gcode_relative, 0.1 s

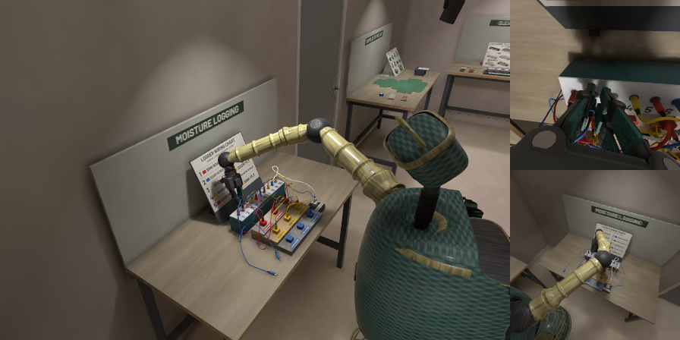R 804 -448 144, -32 20 -93, -51 -86 0, 12. Base. Camera 228 808 1166, 31 -80 -52, -94 -33 -5

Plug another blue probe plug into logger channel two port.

G91 G1 X0.3 Y0.3 Z-1.8 A0.0 B0.0 C0.0 S0.0
